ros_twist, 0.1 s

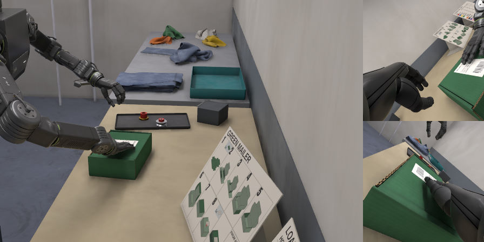R 460 -108 41, 9 22 -97, 37 90 24, 28, tips 46 87 63, 22 123 79, 3 132 81, -16 124 79, -34 104 71. L 441 161 179, 40 -25 -88, -75 47 -48, 22, tips 13 -22 104, 17 -57 105, 3 -57 105, -10 -57 102, -23 -59 92. Base. Camera 624 -1639 787, 4 93 -36, 100 -4 2

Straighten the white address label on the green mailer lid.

right_twist: {linear: {x: -0.074, y: 0.019, z: -0.002}, angular: {x: 0.00, y: 0.00, z: 0.00}}
right_gripper: {position: 0.025}
right_thumb: {thumb_x: 0.000, thumb_y: 0.000, thumb_z: 0.000}
right_index: {index_x: 0.000, index_y: 0.000, index_z: 0.000}
right_middle: {middle_x: 0.000, middle_y: 0.000, middle_z: 0.000}
right_ring: {ring_x: 0.000, ring_y: 0.000, ring_z: 0.000}
right_little: {little_x: 0.000, little_y: 0.000, little_z: 0.000}
left_twist: {linear: {x: 0.000, y: 0.000, z: 0.000}, angular: {x: 0.00, y: 0.00, z: 0.00}}
left_gripper: {position: 0.022}
left_thumb: {thumb_x: 0.000, thumb_y: 0.000, thumb_z: 0.000}
left_index: {index_x: 0.000, index_y: 0.000, index_z: 0.000}
left_middle: {middle_x: 0.000, middle_y: 0.000, middle_z: 0.000}
left_ring: {ring_x: 0.000, ring_y: 0.000, ring_z: 0.000}
left_little: {little_x: 0.000, little_y: 0.000, little_z: 0.000}
cmd_vel: {linear: {x: 0.000, y: 0.000}, angular: {z: 0.00}}
